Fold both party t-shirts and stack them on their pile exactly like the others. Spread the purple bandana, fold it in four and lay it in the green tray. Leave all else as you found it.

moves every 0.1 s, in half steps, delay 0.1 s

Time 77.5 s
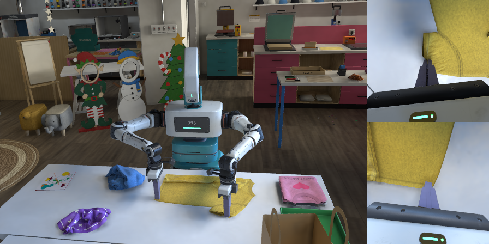C521 R459745615500600500484500401000e407672669 L542744576500600500537500593002e582671639

hold
R501498506499500502500 L502492507
R501490508497500500500 L502480514
R501484508494500501500 L502470514500498500500
R499480507494500501500 L502470514
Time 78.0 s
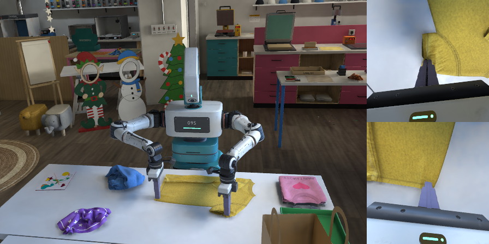C521 R460744616499600499484499401000e407672670 L543742577501600501537499593002e583669640

L501482508502498501500
R499496502
R502500501500500500500
hold
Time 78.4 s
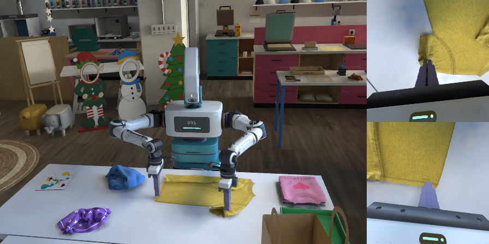C521 R459741617499600496484496401000e405671671 L543738579500600501536499593002e585667640

R500500500500500500523
R501502498503500500500 L499508492
R502504497506500499540 L497514485500502500500
R501506496507500498540 L495516483
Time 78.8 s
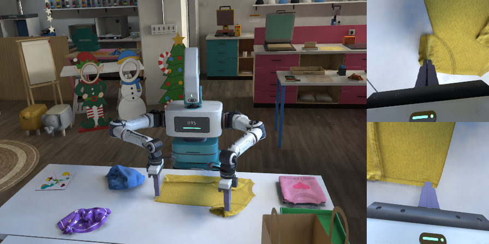C521 R460741617499600497484496401000e406671671 L543739579500600501536499593002e585668640

R501506496506500499540 L495514483498502499540
R502502497503500500530 L499510489497502500540
L500504497499500502540
L500500500500500500540
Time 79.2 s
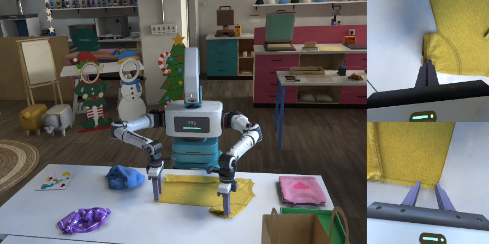C521 R460742616500600501484501401046e408671669 L542742575500600501538499593002e581670639

L500500500500500500540
L500500500500500500524
hold
hold
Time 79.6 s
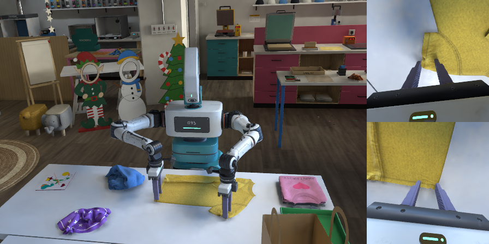C521 R460742616500600501484501401046e407671669 L542742575500600501537499593047e581670639

L500500500
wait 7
R499508502 L505508507
R498514503 L509514515
L509512512
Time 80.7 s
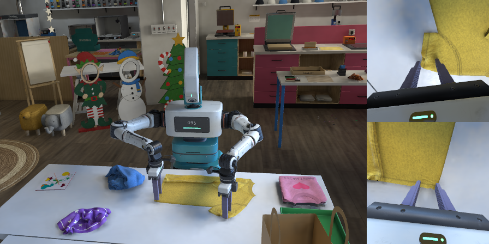C521 R460743616500600500484500401046e407672669 L542742576500600501537499593046e582670639

hold
hold
hold
R500502500
L500504500
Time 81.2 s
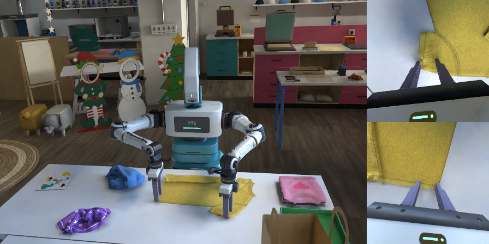C521 R460744616500600501484501401046e407672669 L544744577500600501537499593046e585671640

R500504500 L500506500
L500506500
L500508500
R500504500
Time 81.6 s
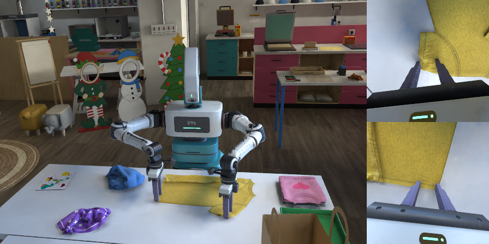C521 R460744616500600500484500401046e407673669 L543744577500600501537500593046e585671640

L500506500
hold
R500504500500500500494 L499506502500500500494
R500504503 L500506503
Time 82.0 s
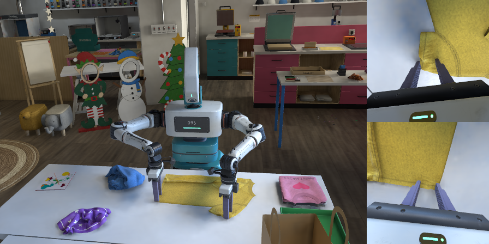C521 R460745616500600500484500401046e407673669 L543744577500600500537500593046e585671640

R501504506502500501490 L502506504501500498490
R501504506 L502506507
R502504504500498500490 L502506507500500500490
R501504506500498500495 L503506505
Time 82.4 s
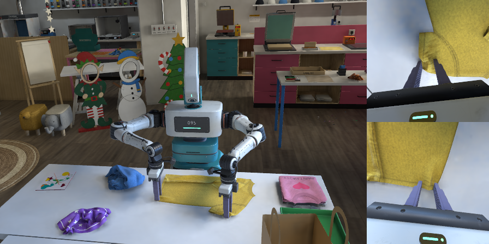C521 R460745617500600501484501401036e407673669 L543744578500600500537500593037e585671640

R499504504500500500497 L503506505501500498495
R499506504 L503506505
R501506506500500500492 L503508505501500498495
R502506507500500500490 L503508505
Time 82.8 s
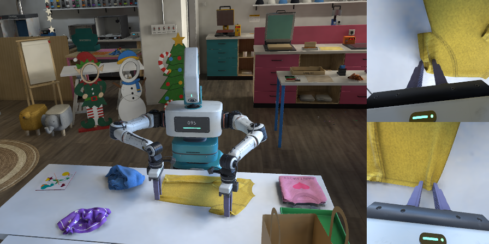C521 R460745618500600500485500401030e406673670 L544744579500600500537500593027e587671640

R501506506501500498496 L503506505502500501495
R501506506 L505508507
R501506506500500500495 L505508507501500498495
R501506506 L504508508
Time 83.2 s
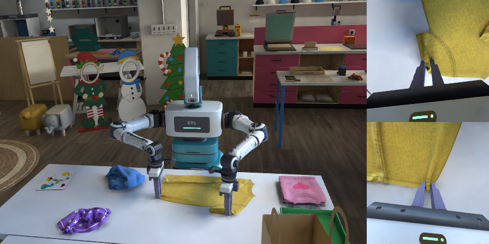C521 R460745619500600500485501401017e406673670 L544744580499600500537500593017e588670641

R499506507502500501494 L504508508501500498494
R500506510502500501494 L505508509503500500494
R501506508
L503508505
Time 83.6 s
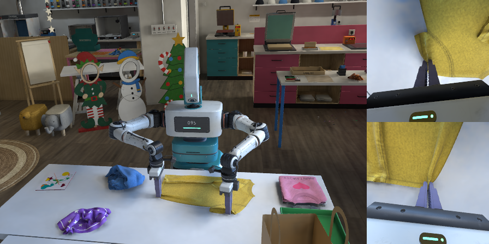C521 R461745621500600500485500401006e405673671 L545744581500600500537500593005e590670641

hold
R499506502501500498490
hold
hold
